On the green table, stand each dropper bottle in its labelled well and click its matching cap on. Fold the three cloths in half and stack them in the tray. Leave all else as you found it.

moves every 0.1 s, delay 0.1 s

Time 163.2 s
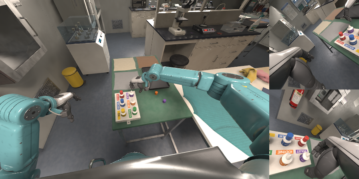C550 R508623354500600500419500558044t515517624i521577626m504576626e591562304 L426602306500600500513500401096t515512623i521394624m504394625e406604237 E492550

R540502497
R540502497
R540503496e528491484
R540503496
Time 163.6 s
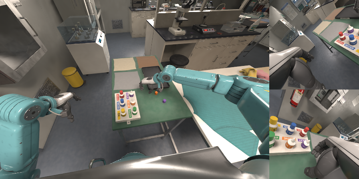C550 R525624353500600500419500558044t515517624i521577626m504576626e604560297 L426602306500600500513500401096t515512623i521394624m504394625e406604237 E492550

R540502497
R540502496
R540502496
R540502497
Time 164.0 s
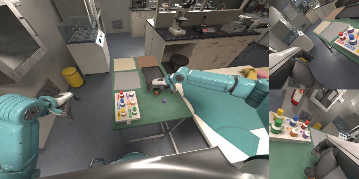C550 R542625351500600500419500558044t515517624i521577626m504576626e614557289 L426601306500600500513500401096t515512623i521394624m504394625e406604237 E492550

R539503497
R534508497
R528513498
R518523498
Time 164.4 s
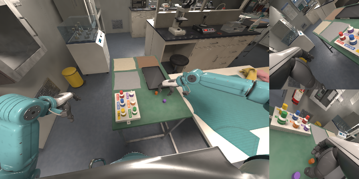C550 R557627350500600500419500558044t515517624i521577626m504576626e619556283 L426601306500600500513500401096t515512623i521394624m504394625e406604237 E492550

R509532499
R503538499
R501538500e490515506
R500533500e490513506
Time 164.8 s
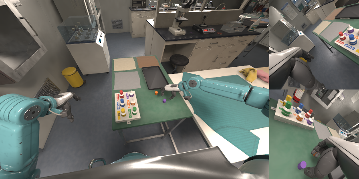C550 R561641349500600500419500558044t515517624i521577626m504576626e617562284 L426602306500600500513500401096t515512623i521394624m504394625e406604237 E492550

R499527500
R500519500
R500512500
hold
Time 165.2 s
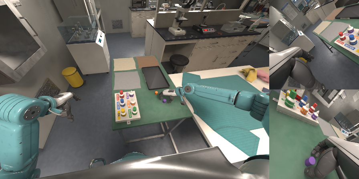C550 R561651349500600500419500558044t515517624i521577626m504576626e614566285 L426601306500600500513500401096t515512623i521394624m504394625e406604237 E492550

hold
R500500500
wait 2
Rt500506501i500494500m500494500
hold
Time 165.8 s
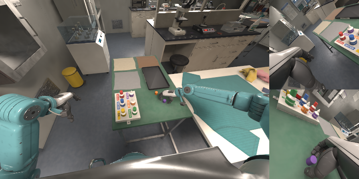C550 R561652349500600500419500558042t515518624i521575626m504575626e613567285 L426601306500600500513500401096t515512623i521394624m504394625e406604237 E492550

Rt500506500i500494500m500494500
Rt500506500i500494500m500494500
Rt500506500i500494500m500494500
Rt500505500i500493500m500494500
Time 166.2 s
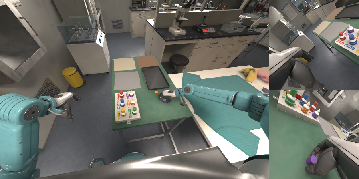C550 R561652349500600500419500558026t515526625i521567626m504567626e613567285 L426601306500600500513500401096t515512623i521394624m504394625e406604237 E492550

Rt500506500i500493500m500494500
Rt500506500i500493500m500494500
Rt500501499i500498499m500494499
Ri500499499m500494499
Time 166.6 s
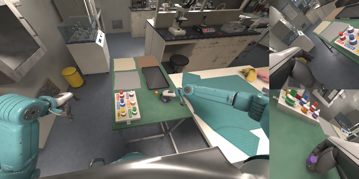C550 R561652349500600500419500558017t515529625i521562626m504560626e613566285 L426601306500600500513500401096t515512623i521394624m504394625e406604237 E492550

Rt500505499i500495499m500499500
Rt501511498i500493499
Rt501512498i500493498m500500499
Rm500498499
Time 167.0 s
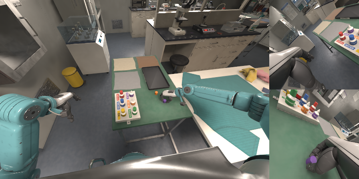C550 R561652349500600500419500558016t515530625i522561626m504560626e613566285 L426601306500600500513500401096t515512623i521394624m504394625e406604237 E492550

Rt501510498i499493498
Rt501509498
hold
hold
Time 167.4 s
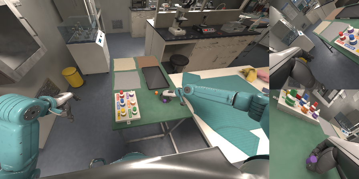C550 R561652349500600500419500558016t515530625i521562626m504560626e613566285 L426601306500600500513500401096t515512623i521394624m504394625e406604237 E492550

R500497500
R500492500
R500485501
R500477501
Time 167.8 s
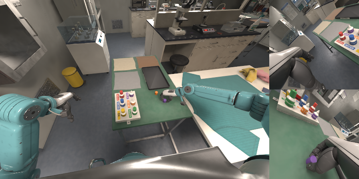C550 R561648349500600500419500558016t515530625i521562626m504560626e615565284 L426601306500600500513500401096t515512623i521394624m504394625e406604237 E492550

R500469500
R500462500
R500459500
R499458500
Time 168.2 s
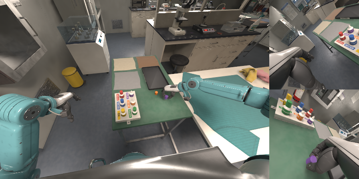C550 R561634349500600500419500558016t515530625i521562626m504560626e619558282 L426601306500600500513500401096t515512623i521394624m504394625e406604237 E492550

R493463501
R485470502e499488506
R474481504
R466490506
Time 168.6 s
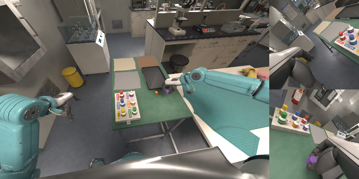C550 R555621350500600500419500558016t515530625i521562626m504560626e619553284 L426601306500600500513500401096t515512623i521394624m504394625e406604237 E492550

R459497507
R457499508
R456500507
R456500507
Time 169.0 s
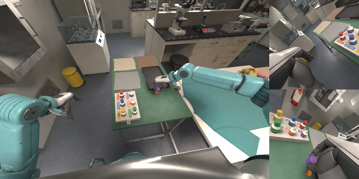C550 R537620353500600500419500558016t515530625i521562626m504560626e610556293 L426602306500600500513500401096t515512623i521394624m504394625e406604237 E492550

R456500507
R456500508e469503521
R456500508
R456500507
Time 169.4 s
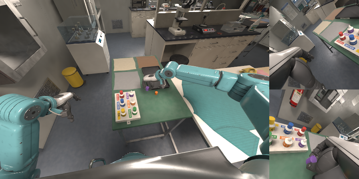C550 R519620357500600500419500558016t515530625i521562626m504560626e597559303 L426602306500600500513500401096t515512623i521394624m504394625e406604237 E492550

R456500507
R457500507
R460502507
R466505506
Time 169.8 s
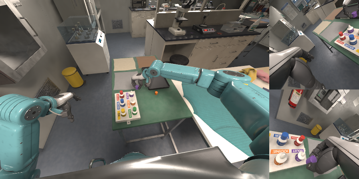C550 R501621360500600499419500558016t515530625i521562626m504560626e582561309 L426602306500600500513500401096t515512623i521394624m504394625e406604237 E492550

R477510504
R488515502
R495514500
R498509500
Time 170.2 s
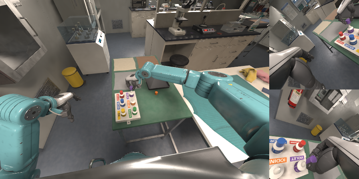C550 R494626361500600500419500558016t515530625i521562626m504560626e574564310 L426602306500600500513500401096t515512623i521394624m504394625e406604237 E492550

R500505500
hold
hold
hold
hold
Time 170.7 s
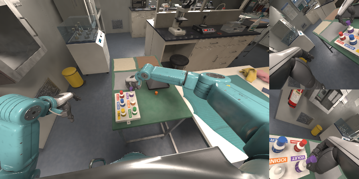C550 R494627361500600500419500558016t515530625i521562626m504560626e574565309 L426602306500600500513500401096t515512623i521394624m504394625e406604237 E492550

R500501500
R500503500500501500500e500498501
R500505500
R500504500
R501505500
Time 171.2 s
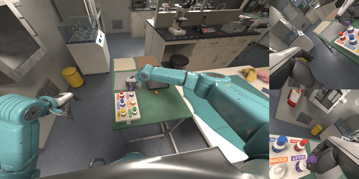C550 R494628361500600500419500559016t515530625i521562626m504560626e574565309 L426602306500600500513500401096t515512623i521394624m504394625e406604237 E492550

R501505500
R500505500
R499505500
R500505500
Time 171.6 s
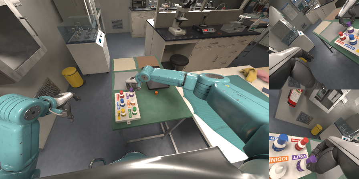C550 R494631361500600500419500559016t515530625i521562626m504560626e573566309 L426602306500600500513500401096t515512623i521394624m504394625e406604237 E492550

R500505500
R500504500
R500504500
R500505500
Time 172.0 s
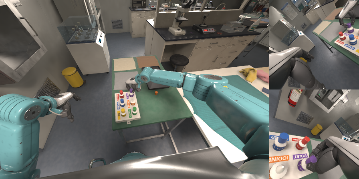C550 R494632361500600500419500559016t515530625i521562626m504560626e573567309 L426602306500600500513500401096t515512623i521394624m504394625e406604237 E492550

R500505500
R500505500
R500504500
hold
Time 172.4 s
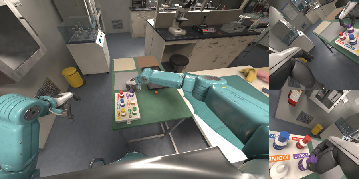C550 R494634361500600500419500559016t515530625i521562626m504559626e572567309 L426602306500600500513500401096t515512623i521394624m504394625e406604237 E492550

R500500500t502511497i499491497m500497498
hold
hold
hold
hold
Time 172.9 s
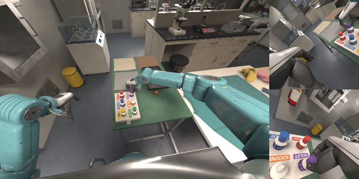C550 R494634361500600500419500559015t515530625i521561626m504559625e572567309 L426602306500600500513500401096t515512623i521394624m504394625e406604237 E492550

hold
R501502500t502516495i500488496m501496498
R501504500t503524492i499483494m501494497
R500507499t503526491i499482493m501493497
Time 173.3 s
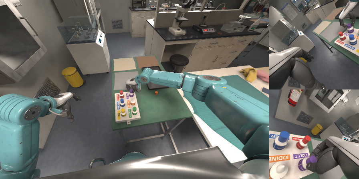C550 R494634361500600500419500559015t515530625i521561626m504559625e573567309 L426602306500600500513500401096t515512623i521394624m504394625e406604237 E492550

R500509499t503527490i499481492
R500510499i499481493
R501511499
R501512499
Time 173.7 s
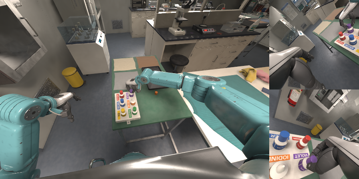C550 R494635361499600501419499559014t514530625i521561626m505558624e572568309 L426602306500600500513500401096t515512623i521394624m504394625e406605237 E492550

hold
R501512499
hold
R501513499
hold
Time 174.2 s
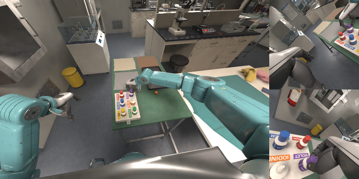C550 R494635362499600501419499559014t514530625i520560626m505558624e572568309 L426602306500600500513500401096t515512623i521394624m504394625e406605237 E492550

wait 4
R502510499
R502507499
R502505499
R502503499
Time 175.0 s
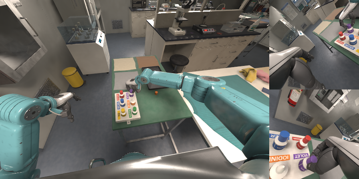C550 R494635361499600500419499559014t514530625i520560626m505558624e572568309 L426602306500600500513500401096t515512623i521394624m504394625e406604237 E492550

R501501499
R501499499
R501498499
R501497500t503524492i500483494
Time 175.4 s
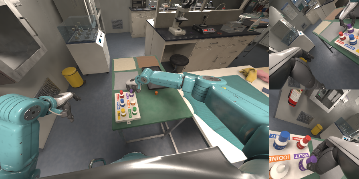C550 R494634361500600500419500559014t514530625i520561626m505558624e573568308 L426602306500600500513500401096t515512623i521394624m504394625e406604237 E492550

Rt502520494i500486495m500495498
hold
R500500500
hold
hold
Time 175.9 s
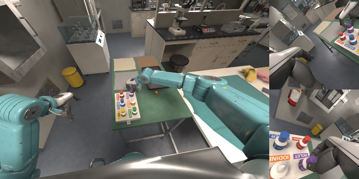C550 R494634361500600500419500559015t514530625i521561626m504558625e573568308 L426602306500600500513500401096t515512623i521394624m504394625e406604237 E492550

R500501500
R500502500
R500503500
hold
hold
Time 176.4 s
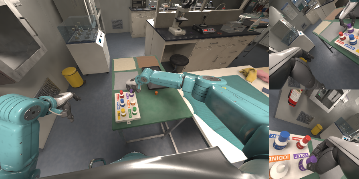C550 R494634361500600500419500559015t514530625i521561626m504558625e572568308 L426602306500600500513500401096t515512623i521394624m504394625e406604237 E492550

R500501499
hold
hold
Rt503523492i500484494m500494497
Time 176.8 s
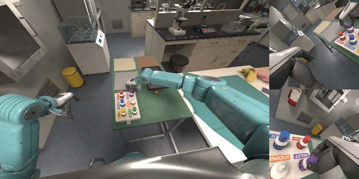C550 R494634361500600500419500559015t514530625i521561626m504558625e572568308 L426602306500600500513500401096t515512623i521394624m504394625e406604237 E492550

Rt502512497i500492498m500497499
Rt500499500i499500500m501500500
Ri499501500m500501500
Rt500498500i499502500m500502500
Rt500499500i500502500m500502500
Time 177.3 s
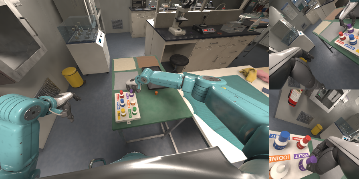C550 R494634361500600500419500559018t514528625i521562626m504559625e573568308 L426602306500600500513500401096t515512623i521394624m504394625e406604237 E492550

Rt500498500i500503500m500503500
Rt501494499i500509499m500509500
Rt501489499i500512499m500514500
Ri500511499m500513500
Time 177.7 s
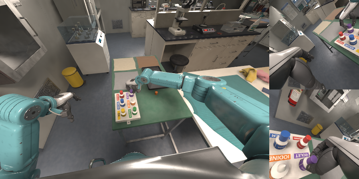C550 R494635361500600500419500559028t514524625i521568626m504566625e572568308 L426602306500600500513500401096t515512623i521394624m504394625e406604237 E492550

Rt501495500i500506500
hold
hold
hold
hold
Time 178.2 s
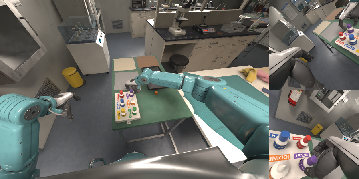C550 R494634361500600500419500559044t515517624i521577625m504576625e572568308 L426602306500600500513500401096t515512623i521394624m504394625e406604237 E492550

R500496500t500503500i500497500m500498501
R500492500t500504500m500500501
R501484501t501512499i500493499m500497500
R503479500t500502500i500498500m500499500
R508477501500499500500t500498500m500498500
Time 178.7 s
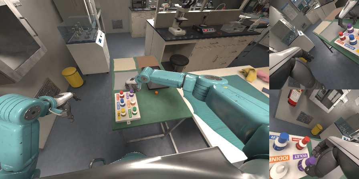C550 R495630361500600500419500559034t516524624i521572625m504575625e574565309 L426602306500600500513500401096t515512623i521394624m504394625e406604237 E492550

R515479503i500502500
R525487505
R534496506t500499500
R539501507e526495493
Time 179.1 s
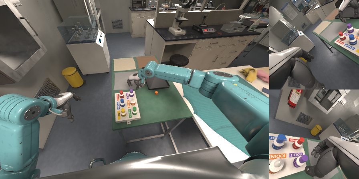C550 R502623362500600500419500558038t515520624i521573625m504574626e583562308 L426602306500600500513500401096t515512623i521394624m504394625e406604237 E492550

R540502507e526495492
R540503507e524496491
R540504507
R541503508
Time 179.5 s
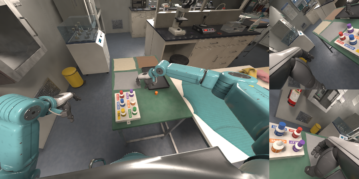C550 R519624365500600500419500558038t515520624i521573625m504573626e593561304 L426602306500600500513500401096t515512623i521394624m504394625e406604237 E492550

R541503508
R541503508
R540504507
R536508506
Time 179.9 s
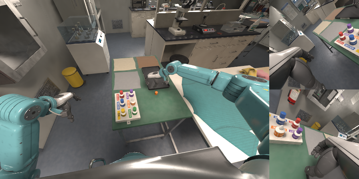C550 R536625368500600500419500558038t515520624i521573625m504573626e600561300 L426602306500600500513500401096t515512623i521394624m504394625e406604237 E492550

R529514505
R519523504
R510531502
R504537501
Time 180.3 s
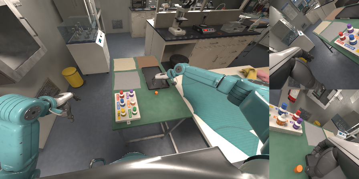C550 R547632370500600500419500558038t515520624i521573625m504573626e600565298 L426602306500600500513500401096t515512623i521394624m504394625e406604237 E492550

R501539500e486516501
R500535500
R500528500
R499519500
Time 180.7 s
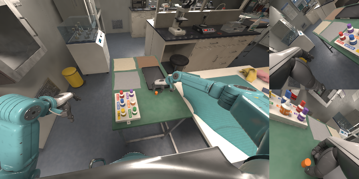C550 R548647370500600500419500558038t515520624i521573625m504573626e595572298 L426602306500600500513500401096t515512623i521394624m504394625e406604237 E492550

R499512500
R500506500
hold
hold
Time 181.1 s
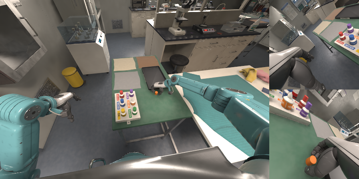C550 R548652370500600500419500558038t515520624i521573625m504573626e593574298 L426602306500600500513500401096t515512623i521394624m504394625e406604237 E492550

Rt500503500i500498500m500497500
Rt500505500i500496500m500495500
Rm500494500
Rt500504500i500496500m500494499
Rt500504500i500496500m500494499
Rm500495500
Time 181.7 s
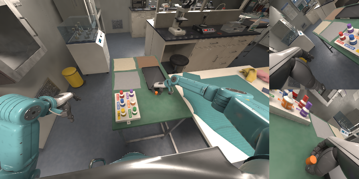C550 R548652370500600500419500558027t515526624i521568625m504566625e593574298 L426602306500600500513500401096t515512623i521394624m504394625e406604237 E492550

Rt500504500i500496500m500496500
Rt500504500i500496500m500496500
Rt500504500i500496500m500495500
Rt500499500i500501500
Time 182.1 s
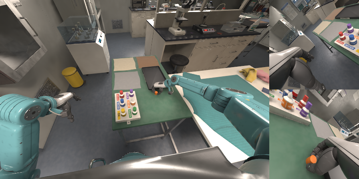C550 R548652370500600500419500558019t516529624i521564625m504561625e593574298 L426602306500600500513500401096t515512623i521394624m504394625e406604237 E492550

Rt500503499i500499500m500501500
Rt500507498i500497499m500500499
hold
Rt500505499
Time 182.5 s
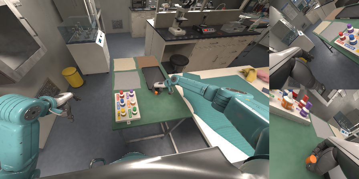C550 R548652370500600500419500558017t515530624i521564625m504561625e593574298 L426602306500600500513500401096t515512623i521394624m504394625e406604237 E492550

hold
Rm500498499
Rt500505499i500496499
hold
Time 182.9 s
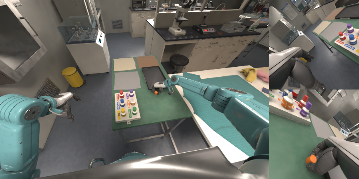C550 R548652370500600500419500558017t515531624i521564625m504560625e593574298 L426602306500600500513500401096t515512623i521394624m504394625e406604237 E492550

R500498500
R500494500t501506499
R500487500
R500479500i500495499
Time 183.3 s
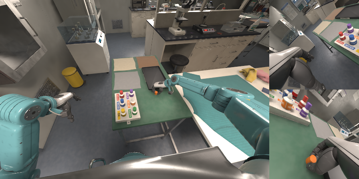C550 R547650370500600500419500558016t515531624i521564625m504560625e594572298 L426602306500600500513500401096t515512623i521394624m504394625e406604237 E492550

R500470500m500498500
R500461500
R500456500
R499455499e515476500
